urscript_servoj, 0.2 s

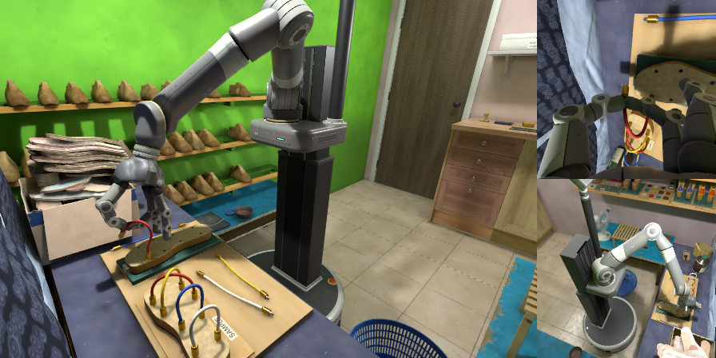R joints -48 58 -56 109 85 48 102, 688 74 136, 42 11 -90, -91 2 -42, 0, tips 0 -14 159, 30 94 176, 0 6 161, -30 94 176. Torso joints 797. Base. Camera 861 732 498, -66 -66 -36, -71 70 3
servoj([-0.8353, 1.0131, -0.9726, 1.9069, 1.4751, 0.8411, 1.7778])
rq_move(255)
set_thumb([0.000, -0.014, 0.159])
set_index([0.030, 0.094, 0.176])
set_middle([0.000, 0.006, 0.161])
set_ring([-0.030, 0.094, 0.176])
set_torso([0.797])
set_base([0.000, 0.000, 0.0000])

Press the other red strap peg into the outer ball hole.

servoj([-0.8430, 1.0082, -0.9796, 1.9782, 1.5869, 0.8635, 1.9089])
set_thumb([0.000, 0.001, 0.149])
set_middle([0.000, -0.017, 0.144])
set_ring([-0.030, 0.095, 0.176])
set_torso([0.799])
set_base([0.000, 0.000, 0.0005])
